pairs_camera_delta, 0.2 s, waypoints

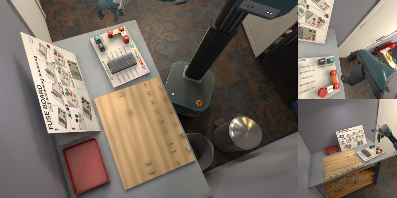R -186 -376 1033, -8 30 95, -97 -26 0, 45, tips 15 16 124, 24 77 126, 6 77 125, -10 41 66, -22 39 60. Base. Camera 1045, 8 -31 -95

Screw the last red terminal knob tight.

position x=+3 y=-6 z=-17 rotation rx=+0.7 ry=-2.7 rz=-8.6 grip=-1 thumb thumb_x=+0 thumb_y=-1 thumb_z=+0 index index_x=+0 index_y=+0 index_z=-1 middle middle_x=+0 middle_y=+0 middle_z=+0 ring ring_x=+0 ring_y=+0 ring_z=+0 little little_x=+0 little_y=+0 little_z=+0 | base forward=+0 left=+0 turn_left=+0.0
